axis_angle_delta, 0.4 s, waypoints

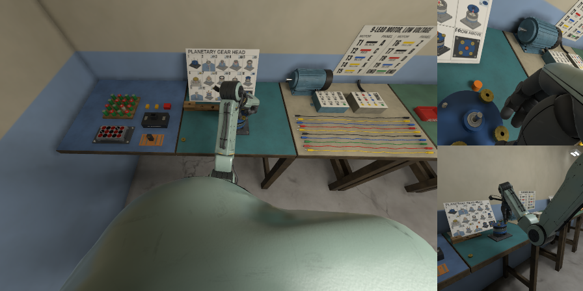R 577 -329 1023, 0 0 -100, 35 -94 0, 30, tips 19 32 149, 31 81 150, 8 81 150, -13 48 80. Base. Camera 94 -23 1652, 48 -17 -86, -33 -94 0

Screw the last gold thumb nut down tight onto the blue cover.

position: 0.9 6.7 1.8; rotation: 0.38 0.82 -0.42 0.1; gripper: 3.6; thumb: 0.0 -0.3 0.0; index: 0.0 0.2 0.0; middle: 0.0 0.2 0.0; ring: 0.0 0.0 0.0
base: 0.0 0.0 0.0
